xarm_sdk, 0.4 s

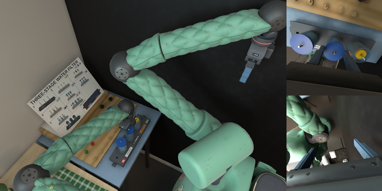R 103 -365 1523, 0 0 -100, 0 -100 0, 110. L 544 -167 1004, 0 0 -100, 6 -100 0, 56. Base. Camera 133 316 2059, 34 -54 -77, -86 -51 -2
right.set_servo_cartesian([102.6, -364.9, 1522.7, -179.9, 0.1, 0.0])
right.set_gripper_position(850)
left.set_servo_cartesian([544.4, -166.9, 1004.2, 179.8, 0.0, 3.3])
left.set_gripper_position(430)
base.move(0.0, 0.0, 0.0)

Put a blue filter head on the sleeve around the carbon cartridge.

right.set_servo_cartesian([102.5, -365.1, 1522.7, -180.0, 0.1, 0.0])
left.set_servo_cartesian([544.1, -167.5, 1000.6, 179.8, 0.0, 3.2])
left.set_gripper_position(392)
